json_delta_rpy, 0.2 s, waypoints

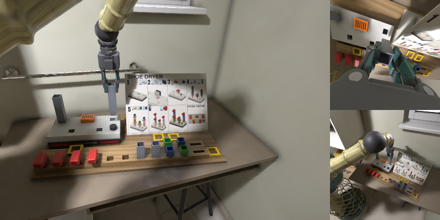R 763 -107 264, 0 0 -100, 48 -88 0, 31. Camera 72 -561 633, 83 24 -51, 32 -95 6

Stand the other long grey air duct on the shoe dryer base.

{"arm": {"position": {"x": 23.0, "y": 20.8, "z": -21.0}, "rotation": {"roll": 0.2, "pitch": -0.5, "yaw": 0.3}, "grip": 0.21}}
